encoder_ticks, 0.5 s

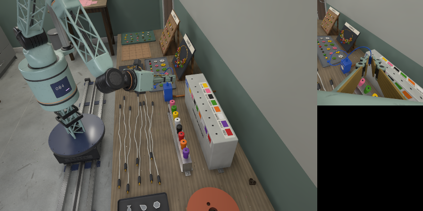R joints 5 49 97 80 67 22, 903 231 255, 16 90 -41, 97 -7 24, 11. Torso joints 140. Camera 1434 -450 844, -51 55 -66, 77 63 -7
2105,2608,3150,2959,2814,2299,11,140

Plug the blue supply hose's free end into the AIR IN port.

2034,2671,3228,3301,2895,2276,0,140
